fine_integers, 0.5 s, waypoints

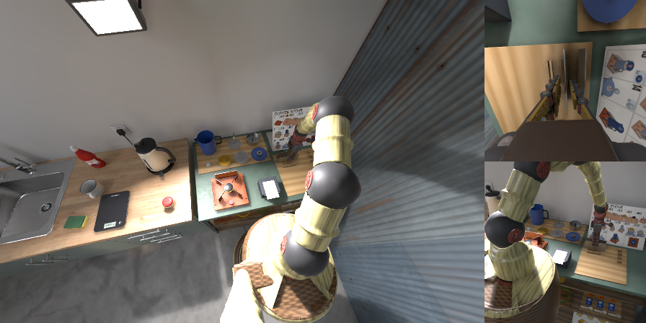R 609 -217 931, 0 0 -100, 99 11 0, 20. Base. Camera 47 181 1899, 50 -5 -87, -11 -99 0
60860,-21678,93138,-20978,-23338,7,2000,0,0,0

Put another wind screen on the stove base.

60756,-21629,90854,-21014,-23370,-5,2000,4,-1,0
